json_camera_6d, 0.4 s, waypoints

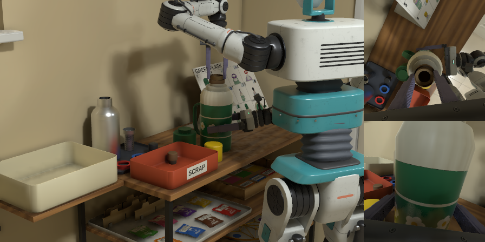R 111 16 2259, -98 15 11, 6 -27 96, 123. L 131 -172 2205, 0 96 27, 100 1 -2, 49. Base. Camera 725, 0 -96 -27
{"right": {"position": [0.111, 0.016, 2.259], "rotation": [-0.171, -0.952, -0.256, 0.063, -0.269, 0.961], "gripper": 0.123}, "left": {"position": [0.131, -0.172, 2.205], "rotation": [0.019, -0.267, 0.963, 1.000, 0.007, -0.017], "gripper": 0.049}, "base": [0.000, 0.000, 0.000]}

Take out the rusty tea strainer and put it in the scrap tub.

{"right": {"position": [0.112, 0.016, 2.259], "rotation": [-0.172, -0.951, -0.256, 0.061, -0.269, 0.961], "gripper": 0.113}, "left": {"position": [0.131, -0.221, 2.191], "rotation": [0.017, -0.269, 0.963, 1.000, 0.009, -0.015], "gripper": 0.039}, "base": [0.000, 0.000, 0.000]}
